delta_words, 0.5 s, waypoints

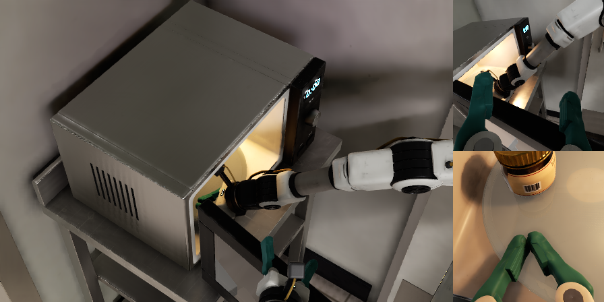R -53 1238 866, -77 59 24, 28 -3 96, 0. L 105 965 569, 20 18 96, 87 42 -26, 72. Camera 1253, 0 77 64, 100 0 0

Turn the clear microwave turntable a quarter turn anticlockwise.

R right 24 down 3 away 12 cw 3 L left 1 away 1
